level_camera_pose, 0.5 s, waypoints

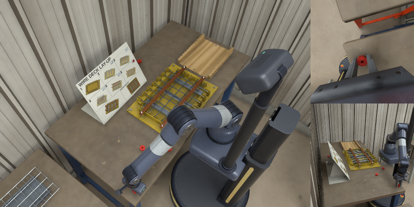R -100 1363 435, 0 100 0, -83 0 56, 29. Base. Camera 2220, 0 81 58, 100 0 0
R475841359500600500417500556029 B500500500

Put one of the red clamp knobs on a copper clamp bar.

R476830373500600500409500542000
